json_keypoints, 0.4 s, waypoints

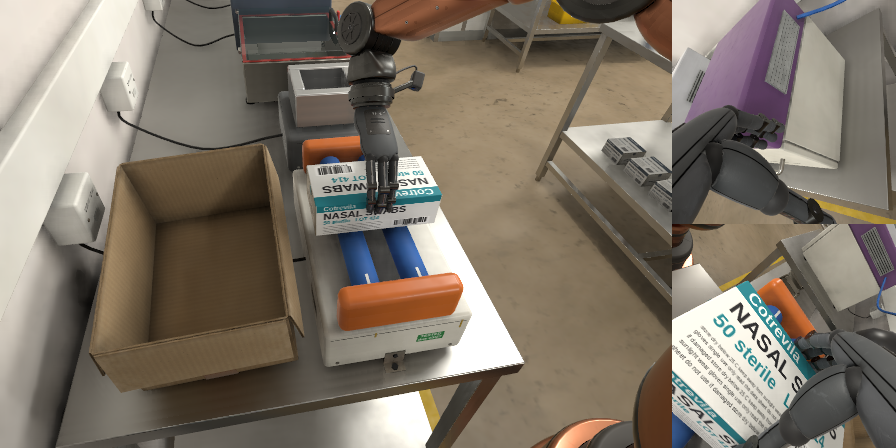R 55 -664 205, 5 -4 -100, 71 70 1, 81, tips 13 -15 101, 18 94 100, 3 93 104, -11 94 100. L 427 -47 378, 0 0 -100, -100 0 0, 81, tips 13 10 103, 18 -89 104, 3 -89 105, -11 -90 102. Camera 509 -450 610, -60 -38 -71, -56 83 4
{"right": {"points": [48.9, -659.5, 325.0, 19.2, -699.7, 204.9, 90.6, -628.8, 205.7], "thumb": [12.6, -15.0, 100.7], "index": [17.5, 94.3, 100.5], "middle": [3.1, 92.9, 103.6], "ring": [-10.7, 93.6, 100.4]}, "left": {"points": [426.7, -46.6, 497.9, 376.3, -46.6, 377.9, 476.9, -46.5, 377.9], "thumb": [12.6, 10.3, 103.3], "index": [17.8, -89.0, 104.3], "middle": [3.4, -89.5, 105.3], "ring": [-10.6, -90.1, 102.1]}}

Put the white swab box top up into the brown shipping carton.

{"right": {"points": [56.4, -665.0, 375.0, 20.2, -702.5, 255.7, 100.9, -642.5, 254.8], "thumb": [13.4, -4.2, 103.8], "index": [17.6, 89.6, 102.5], "middle": [3.2, 85.8, 104.9], "ring": [-9.7, 89.6, 101.4]}, "left": {"points": [426.8, -46.1, 498.9, 376.6, -46.1, 378.8, 477.2, -46.1, 378.9]}}
